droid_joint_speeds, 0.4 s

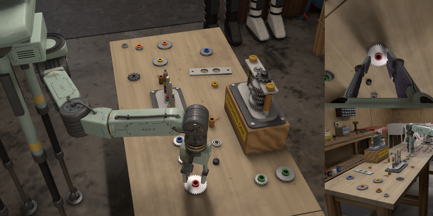R joints 81 97 -84 62 93 -98 -78, 643 -495 57, 0 0 -100, -86 51 0, 42. Torso joints 606. Base. Camera 437 -1233 1054, 11 73 -68, 98 -19 -4

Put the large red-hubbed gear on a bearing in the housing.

[-0.01, -0.02, -0.01, -0.01, -0.01, 0.01, 0.00, 0.65, 0.000, 0.000, 0.000, 0.000]
